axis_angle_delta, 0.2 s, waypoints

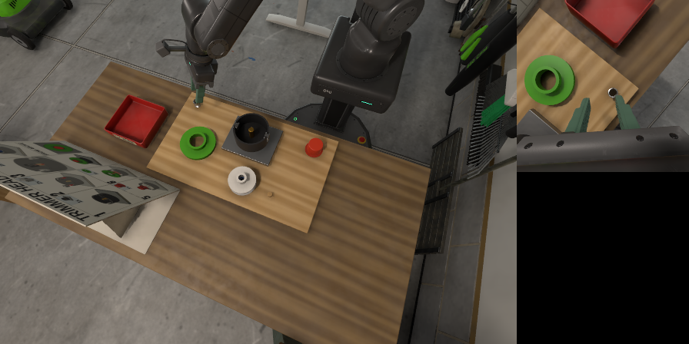R 379 -422 92, 23 -23 -95, -73 -69 0, 38. Camera 736 -64 676, -31 -16 -94, -37 93 -3

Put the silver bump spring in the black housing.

position: -0.8 -2.0 -3.5; rotation: -0.04 0.00 -1.00 8.1
